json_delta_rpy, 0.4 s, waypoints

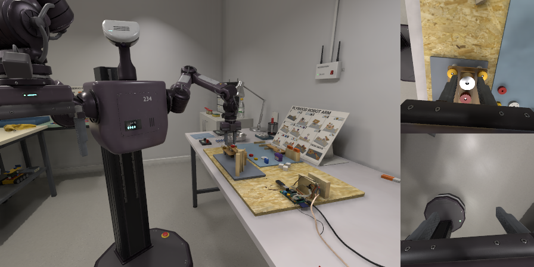R 425 -323 298, 0 0 -100, 0 -100 0, 110. L 165 513 95, 0 0 -100, 50 87 0, 37. Base. Camera 847 -339 410, -72 66 -23, 68 73 -3

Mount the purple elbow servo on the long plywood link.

{"right": {"position": {"x": -0.2, "y": -0.3, "z": -0.3}, "rotation": {"roll": 0.0, "pitch": -0.1, "yaw": 0.0}}, "left": {"position": {"x": 0.9, "y": 0.7, "z": 14.3}, "rotation": {"roll": 0.1, "pitch": 0.0, "yaw": -0.1}}, "base": {"forward": 0.0, "left": -0.1, "turn_left": 0.0}}
